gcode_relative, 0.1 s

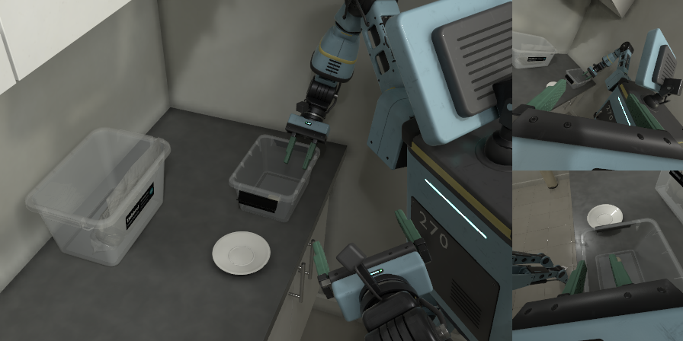R 179 -495 153, 58 46 -67, 69 -72 9, 42. L 405 107 537, -32 -93 -19, -90 24 36, 110. Camera 749 538 1097, -31 -71 -64, -91 41 -1

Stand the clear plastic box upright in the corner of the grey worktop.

T1 G91 G1 X-5.4 Y4.1 Z-1.6 A0.2 B-0.7 C0.3 S42.1
